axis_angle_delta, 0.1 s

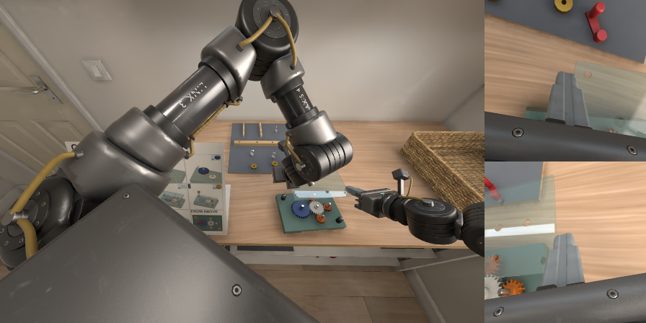R 561 -105 911, 52 57 -64, 69 -72 -8, 0. L 487 100 913, 45 20 -87, 57 -81 11, 0. Base. Head 33 49. Camera 116 43 1391, 55 36 -75, 55 -83 0

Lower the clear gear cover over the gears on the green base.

right position: -0.3 0.6 0.1; rotation: 0.51 0.13 0.85 1.1
left position: 0.1 -0.5 0.1; rotation: -0.75 -0.31 -0.58 1.1; gripper: 0.0
base: 0.0 0.0 -1.0
